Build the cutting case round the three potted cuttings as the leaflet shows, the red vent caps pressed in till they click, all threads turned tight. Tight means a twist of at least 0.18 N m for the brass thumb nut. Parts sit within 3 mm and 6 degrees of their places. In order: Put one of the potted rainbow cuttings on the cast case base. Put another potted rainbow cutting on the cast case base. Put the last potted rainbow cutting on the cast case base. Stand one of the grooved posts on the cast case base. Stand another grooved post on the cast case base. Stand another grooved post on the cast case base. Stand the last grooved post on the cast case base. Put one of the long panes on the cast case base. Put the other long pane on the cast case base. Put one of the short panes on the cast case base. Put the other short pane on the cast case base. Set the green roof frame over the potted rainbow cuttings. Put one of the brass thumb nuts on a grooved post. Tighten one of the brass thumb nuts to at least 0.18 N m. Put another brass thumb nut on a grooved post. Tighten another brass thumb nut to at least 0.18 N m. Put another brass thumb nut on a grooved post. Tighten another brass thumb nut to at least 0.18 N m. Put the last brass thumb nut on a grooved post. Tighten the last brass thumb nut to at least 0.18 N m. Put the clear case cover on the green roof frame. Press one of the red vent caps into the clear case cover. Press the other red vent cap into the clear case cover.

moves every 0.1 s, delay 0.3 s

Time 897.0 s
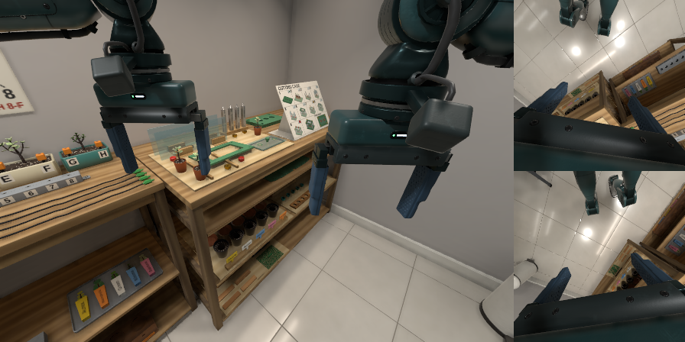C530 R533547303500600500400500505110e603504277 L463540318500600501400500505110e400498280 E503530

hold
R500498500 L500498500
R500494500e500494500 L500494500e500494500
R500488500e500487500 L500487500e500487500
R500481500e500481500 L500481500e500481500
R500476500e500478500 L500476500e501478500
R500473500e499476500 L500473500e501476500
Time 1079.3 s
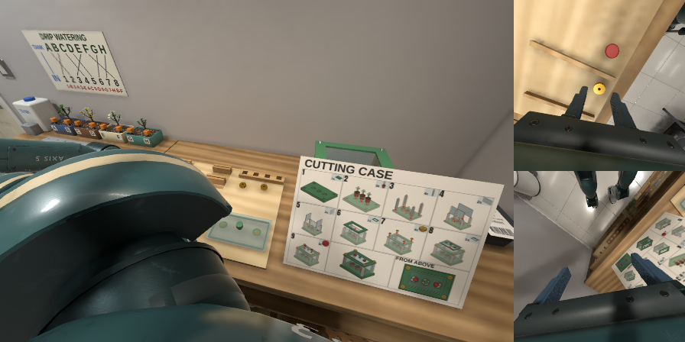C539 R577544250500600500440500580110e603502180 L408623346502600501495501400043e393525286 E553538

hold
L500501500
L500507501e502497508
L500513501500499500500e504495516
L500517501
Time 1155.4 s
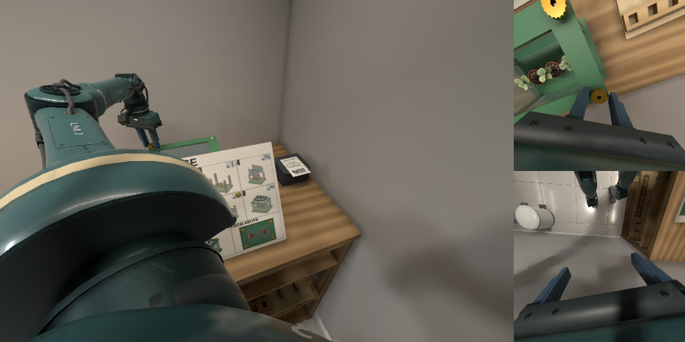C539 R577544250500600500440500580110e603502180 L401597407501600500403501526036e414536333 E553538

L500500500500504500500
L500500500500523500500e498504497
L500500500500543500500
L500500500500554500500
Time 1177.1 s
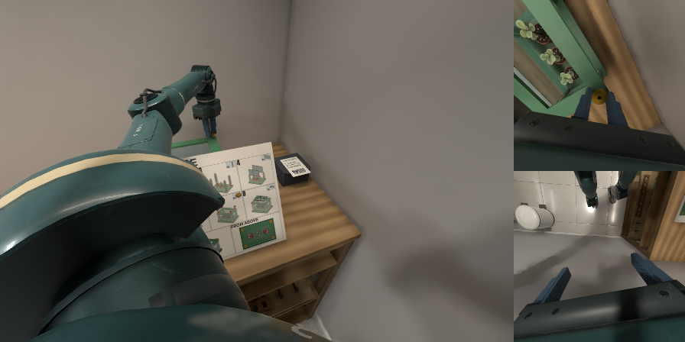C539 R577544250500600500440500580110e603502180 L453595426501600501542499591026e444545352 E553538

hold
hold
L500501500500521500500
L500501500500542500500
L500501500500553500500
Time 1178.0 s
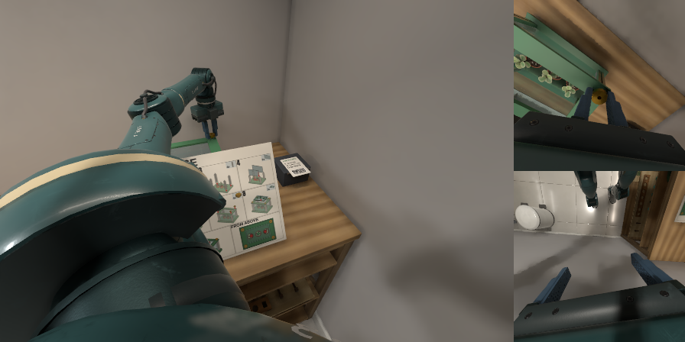C539 R577544250500600500440500580110e603502180 L453596426501600501585499553026e443545351 E553538

L501501500500554501500
L500501500500554501500
L500501501500554500500
Re500500499 L500501501500554500500e501496500
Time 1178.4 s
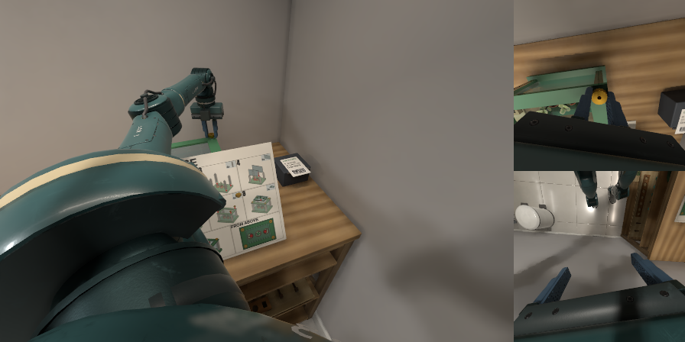C539 R577544250500600500440500580110e603502180 L453596426501600501598499479026e443545352 E553538

L500501501500554501500
L500501500500554501500
L500501500500554500500
L500501500500554500500
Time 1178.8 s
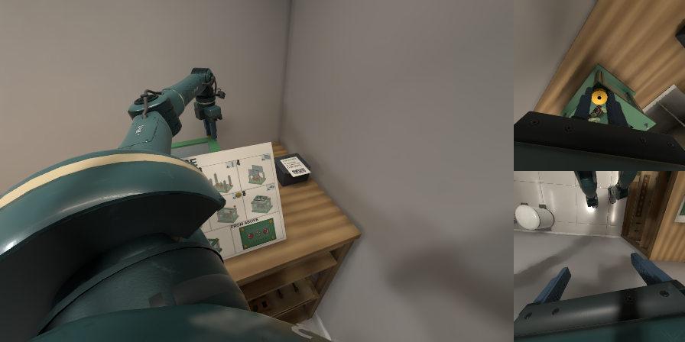C539 R577544250500600500440500580110e603502180 L453596426501600501556500417026e444544352 E553538

L500501501500554500500
L500501501500554500500
L500501501500554500500
L500501500500554500500
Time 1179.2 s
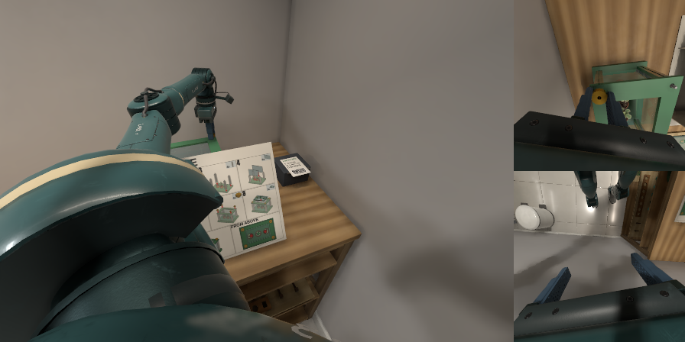C539 R577544250500600500440500580110e603502180 L453596426501600501482501402026e444544352 E553538

L500501500500554500500
L500501500500554500500
L500501501500550500500
L500501501500532500500
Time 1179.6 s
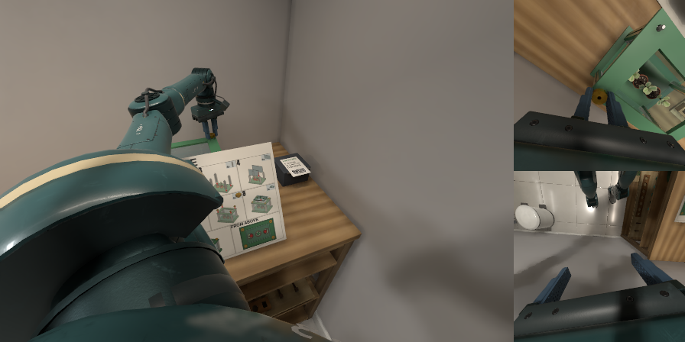C539 R577544250500600500440500580110e603502180 L453596426501600500413501450026e444545352 E553538

L500501501500513500500
hold
hold
L500501500501500500510
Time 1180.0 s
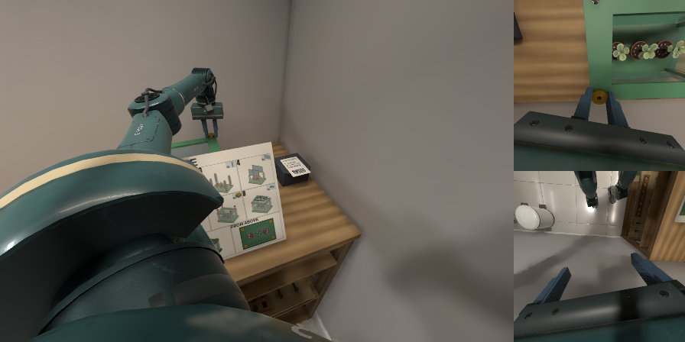C539 R577544250500600500440500580110e603502180 L453596426501600500400501495026e444545352 E553538

hold
hold
hold
L500500500500496500500
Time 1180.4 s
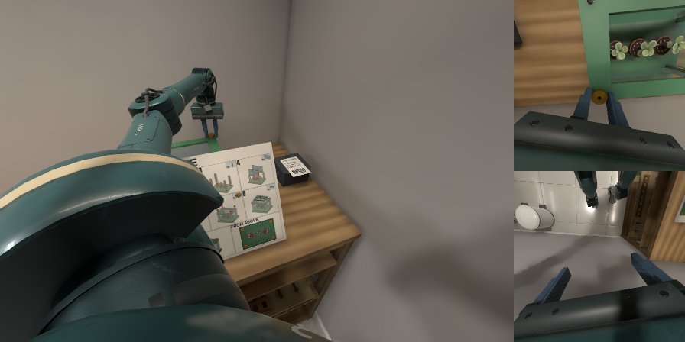C539 R577544250500600500440500580110e603502180 L453596426501600501400501496035e443545351 E553538

L500500500500477500500
L500500500500456500500
L500500500500445499500
L500500500500443499500
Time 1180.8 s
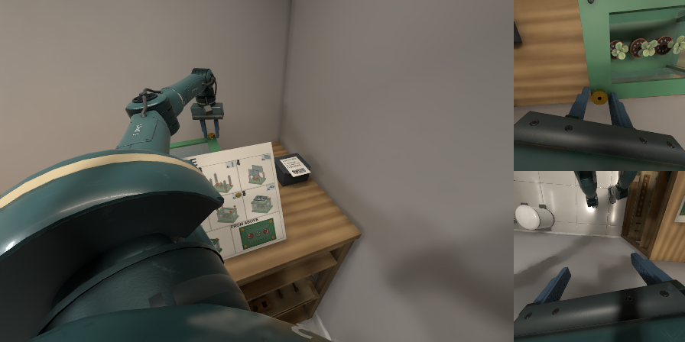C539 R577544250500600500440500580110e603502180 L453596426501600501400501491036e443545351 E553538

L500500500500443500500
L500500500500442500500
L500500501500442500500
L500500501500443500500
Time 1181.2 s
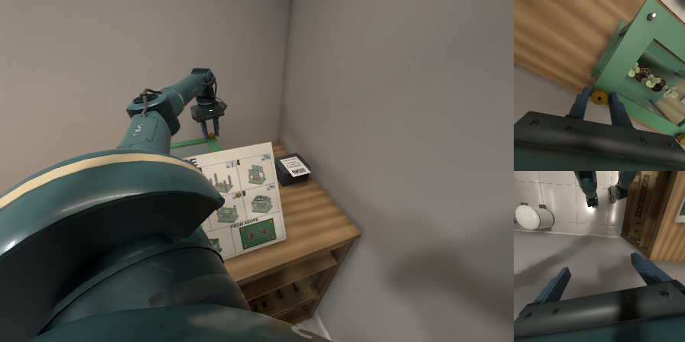C539 R577544250500600500440500580110e603502180 L453596426501600501443501418036e443545351 E553538

L501500500501443500500
L500500500501443500500
L499500500500443500500
L500500500500442499500
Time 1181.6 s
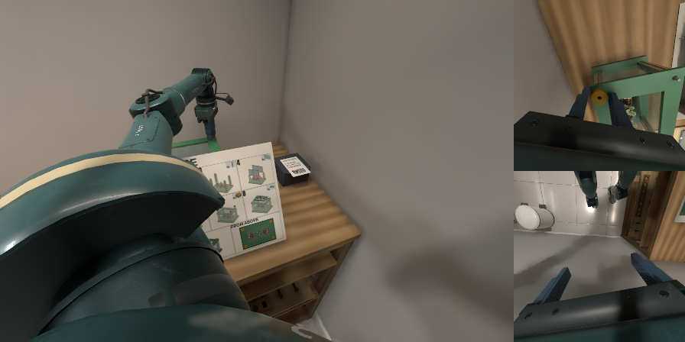C539 R577544250500600500440500580110e603502180 L453596426501600500511500401036e444545352 E553538

L501500500500442500500
L500500500500442500500
L500500500500443500500e499497500
L499500500501443500500
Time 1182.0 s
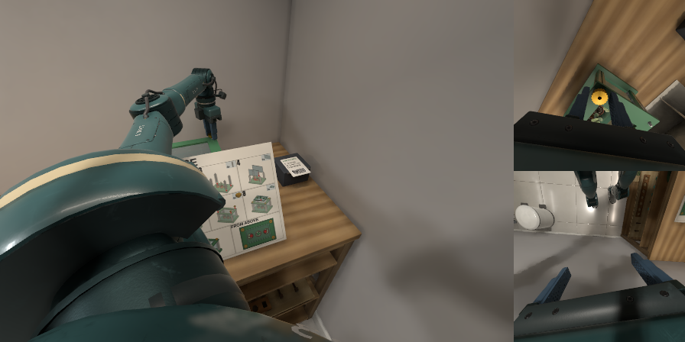C539 R577544250500600500440500580110e603502180 L453596426501600501580499441036e444545352 E553538

L500499500501443500500
L500500500500443500500
L500500500500442500500
L500500500500442500500
